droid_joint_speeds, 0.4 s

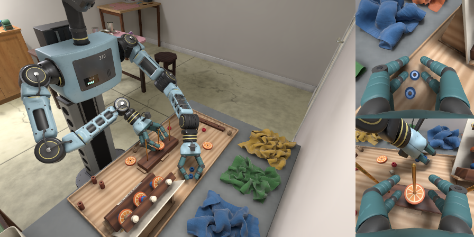R joints 42 27 -73 122 -4 -85 159, 484 -11 92, 81 14 -56, 17 -99 0, 55, tips 19 -36 131, 19 35 131, -19 37 131, -19 -37 131. L joints 57 8 -58 53 63 -43 70, 671 -36 33, 47 -56 -68, -77 -64 0, 20, tips 19 18 131, 19 -18 131, -19 -21 132, -19 22 131. Torso joints 658. Base. Camera 910 -486 736, -45 64 -63, 81 59 2

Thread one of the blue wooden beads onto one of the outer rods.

[-0.14, -0.09, 0.26, 0.09, -0.01, -0.11, -0.25, 0.49, 0.000, 0.000, 0.000, 0.000, 0.000, 0.000, 0.000, -0.003, -0.001, 0.000, 0.002, -0.002, 0.00, 0.01, 0.00, 0.02, -0.01, 0.00, 0.01, 0.91, 0.000, -0.011, -0.003, 0.000, 0.012, -0.005, 0.000, 0.009, -0.004, 0.000, -0.008, -0.004, 0.001, 0.000, 0.000, 0.000]
